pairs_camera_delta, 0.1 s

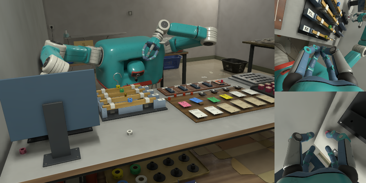R -370 107 746, -42 89 -16, 90 43 2, 46, tips 0 -30 123, 29 0 123, 0 30 123, -30 0 123. L 48 -181 1233, -46 86 -24, 15 -20 -97, 1, tips 0 7 123, 7 0 122, 0 -7 123, -8 0 123. Base. Camera 1241, -4 -94 -33

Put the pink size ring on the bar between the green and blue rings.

R: position x=+15 y=+34 z=+0 rotation rx=-0.5 ry=-0.1 rz=-0.3 thumb thumb_x=+0 thumb_y=+0 thumb_z=+0 index index_x=+0 index_y=+0 index_z=+0 middle middle_x=+0 middle_y=+0 middle_z=+0 ring ring_x=+0 ring_y=+0 ring_z=+0 | L: position x=+0 y=-1 z=+0 grip=-1 thumb thumb_x=+0 thumb_y=-4 thumb_z=-2 index index_x=-4 index_y=+0 index_z=-1 middle middle_x=+0 middle_y=+4 middle_z=-2 ring ring_x=+4 ring_y=+0 ring_z=-3 | base forward=+0 left=+0 turn_left=+0.0
